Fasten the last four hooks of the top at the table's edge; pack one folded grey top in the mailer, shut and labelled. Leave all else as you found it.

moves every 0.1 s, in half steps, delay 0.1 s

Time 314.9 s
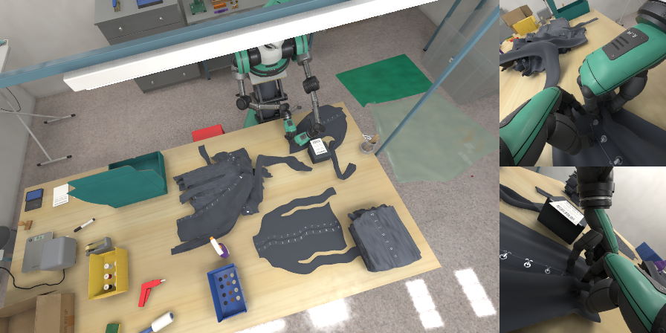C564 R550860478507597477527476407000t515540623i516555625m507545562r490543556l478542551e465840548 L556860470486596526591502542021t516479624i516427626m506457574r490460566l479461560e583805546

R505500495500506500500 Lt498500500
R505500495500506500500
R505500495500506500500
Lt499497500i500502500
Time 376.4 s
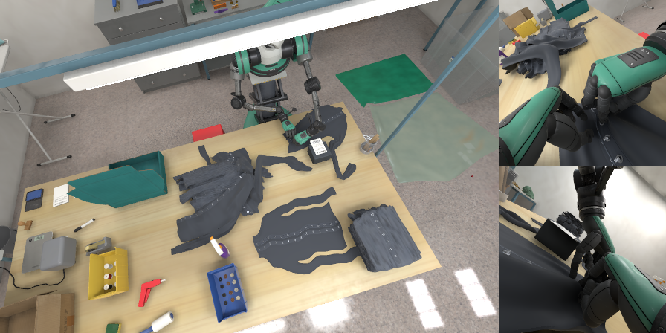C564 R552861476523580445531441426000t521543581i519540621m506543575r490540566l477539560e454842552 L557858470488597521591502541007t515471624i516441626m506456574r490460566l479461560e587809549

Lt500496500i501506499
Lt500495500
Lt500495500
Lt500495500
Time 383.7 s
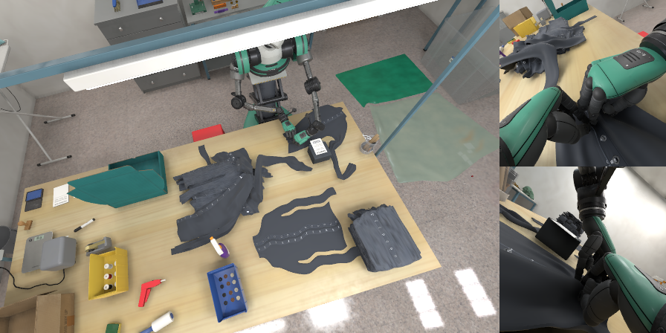C564 R552862475523580445531440426000t521544580i517551625m506543575r490540566l477539560e454842553 L556860471489597521591502541000t514460624i517448625m506456573r490460565l479461558e587811550

R500510498i498498499 L500508500
Ri499495498
R500510500i500493497
R498510500i500491497
Ri501489496e495498497
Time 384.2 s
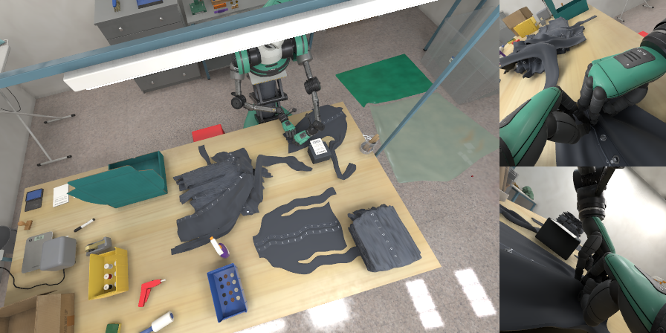C564 R552862476523580445531440426000t521544580i517551625m506543575r490540566l477539560e454842553 L556860471489597521591502541000t514460624i517449625m506456572r490460565l479461558e587811550

R499510502i502488495
hold
R497512505i502489495
Ri503487494
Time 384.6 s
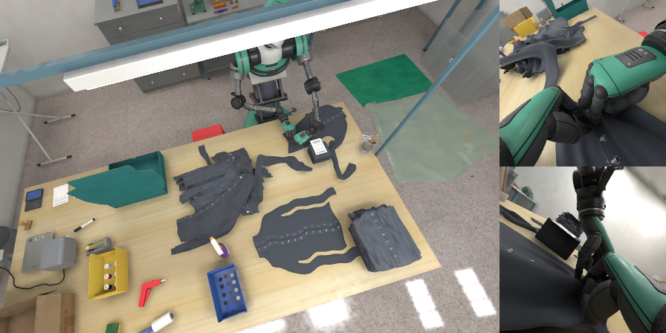C564 R552862476523580444531440426000t521544580i517549624m506543575r490540566l477539560e454842552 L556860471489597521591502541000t514460624i517449625m506456572r490460565l479461558e587811550

R497512505i503485494
Ri504484493
Ri503486494
Ri503488494
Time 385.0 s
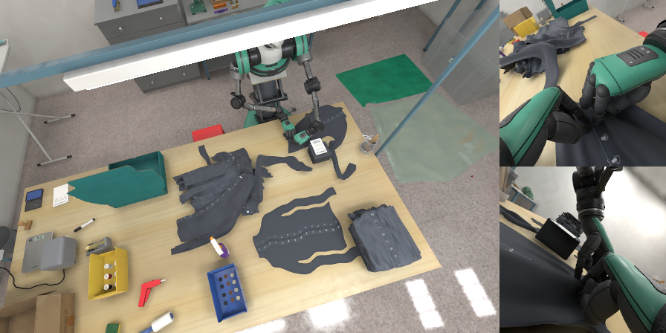C564 R551861476523580444530440426000t521544580i517546624m506543575r490540566l477539560e453842553 L556860471489597521591502541000t514460624i517449625m506456572r490460565l479461558e587811550

hold
Ri502489495
Ri503488494
Ri502489495
Ri502488495 L500506500
R499512502i503488494
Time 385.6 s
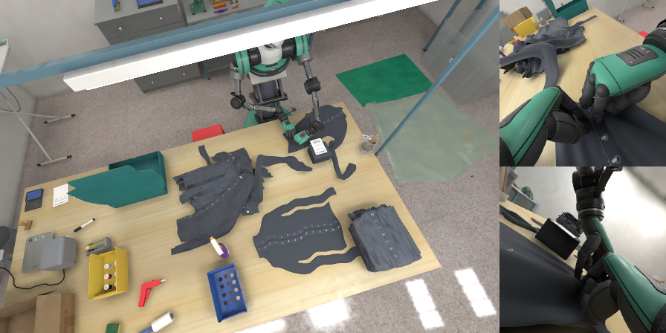C564 R551861476523580444530440426000t521544580i518546624m506543575r490540566l477539560e453842553 L556860471489597521591502541000t514460624i517449625m506456572r490460565l479461558e587811550

Ri502489495
R499510504502500501500i502490495
hold
R499510504
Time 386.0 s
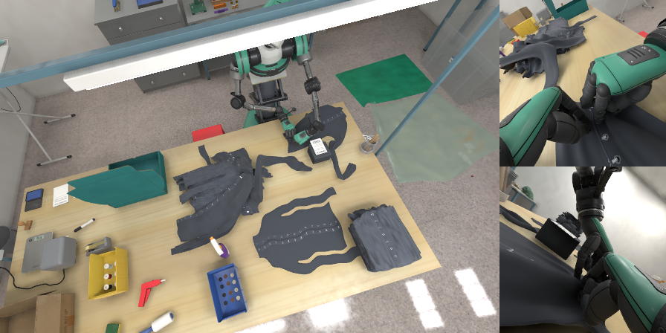C564 R551861477523580445530440426000t521544580i518545623m506543575r490540566l477539560e453842553 L556860471489597521591502541000t515460624i517449625m506456572r490460565l479461558e587811550

R499510504i502489495
Ri502489495
R499510504
R497510505i502490495
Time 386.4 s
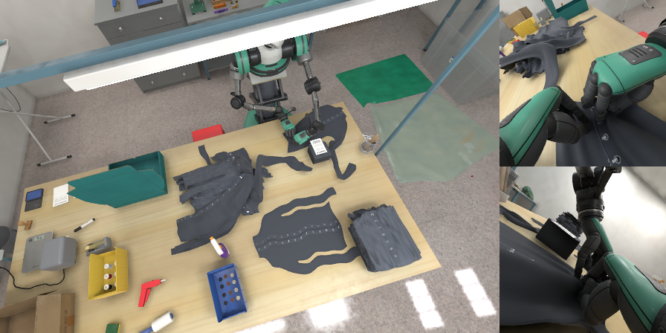C564 R551861477523580445530440426000t521544580i518545623m506543575r490540566l477539560e453842553 L556860471489597521591502541000t515460624i517449625m506456572r490460565l479461558e587811550

R498510507
hold
R499508504i502489495
Ri503489495
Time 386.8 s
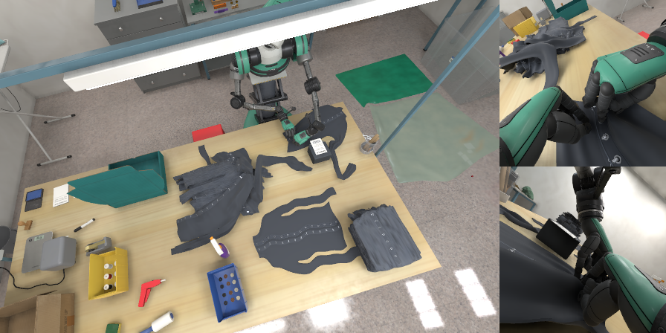C564 R551861478523580445530440426000t521544580i518545623m506543575r490540566l477539560e453843553 L556860471488597521591502541000t515460624i517449625m506456572r490460565l479461558e587811550

hold
Ri502490495
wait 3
R499508502i502490495
R499506504
hold
R499504502i503490495
Ri503490495
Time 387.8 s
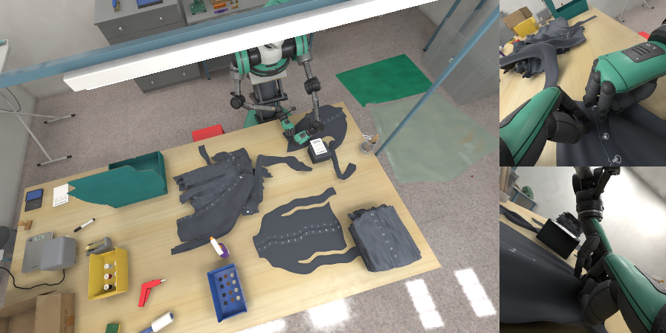C564 R551861478522580445531440426000t521544580i518543623m506543575r490540566l477539560e452843554 L556860471488597521591502541000t515460624i517449625m506456572r490460565l479461558e587811550

R500504502
R500504502i503491496
R500500502
R499494504i502492496
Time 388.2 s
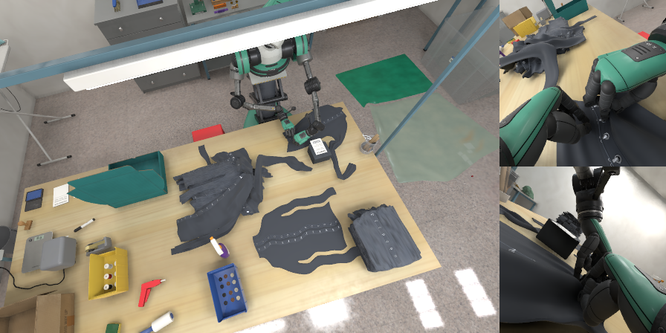C564 R550861478522580445531441426000t521544580i518541622m506543575r490540566l477539560e452843554 L556860471488597521591502541000t515460624i517449625m506456572r490460565l479461558e587811550

R499492506
R498492507i501497498
R498494509i501497498
R497498511t500501500i500498499
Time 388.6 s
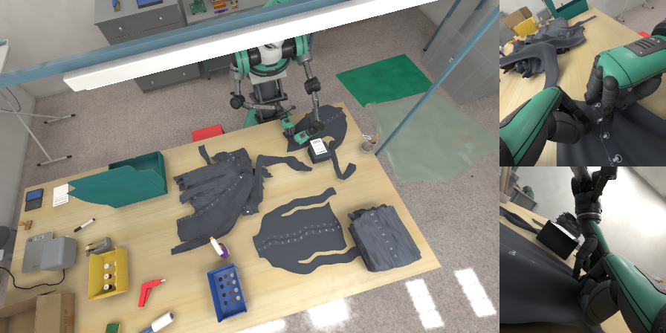C564 R550860479522581445531441425000t521543581i519538620m506543575r490540566l477539560e452843554 L556860471488597521591502541000t516460624i517449625m506456572r490460565l479461558e587811550

R498500509i500497499
Ri499501500
Ri500499499
Ri500497498
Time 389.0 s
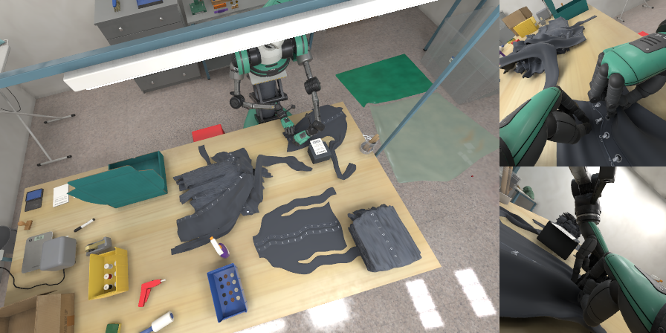C564 R550859481522581445531441426000t521544580i519539621m506543575r490540566l477539560e451843554 L556860471488597521591502541000t516460624i517449625m506456572r490460565l479461558e587811550

R500500500i500499500
Ri499500500
Ri499500500
Ri499503501
R501504498498500499500i499506503
R501506498
R503506495498500499500i499504502
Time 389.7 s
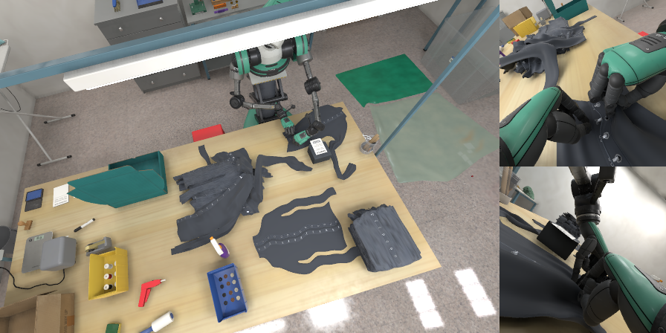C564 R550859481523580445531440426000t521544580i518542622m506543575r490540566l477539560e451843555 L556860471488597521591502541000t516460624i517449625m506456572r490460565l479461558e587811550

R504502491498500499500i499503501
R503502489498500499500
R503500489498500499500
R502500491
